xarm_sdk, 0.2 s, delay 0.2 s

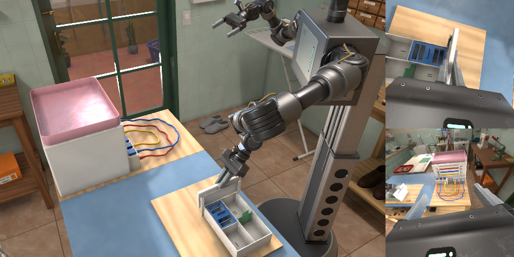R 452 -387 473, 78 55 -31, 60 -79 10, 110. L 474 369 145, 51 30 -81, 51 -86 0, 11. Camera 547 1221 1010, 3 -81 -58, -100 -3 0
right.set_servo_cartesian([451.5, -387.5, 473.1, 161.5, -70.9, 54.9])
right.set_gripper_position(850)
left.set_servo_cartesian([474.2, 369.4, 144.8, -179.8, -36.3, 30.3])
left.set_gripper_position(87)

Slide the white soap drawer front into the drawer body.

right.set_servo_cartesian([451.5, -387.2, 473.1, 161.5, -70.9, 54.8])
left.set_servo_cartesian([472.6, 369.7, 135.6, -180.0, -37.1, 30.4])
left.set_gripper_position(3)
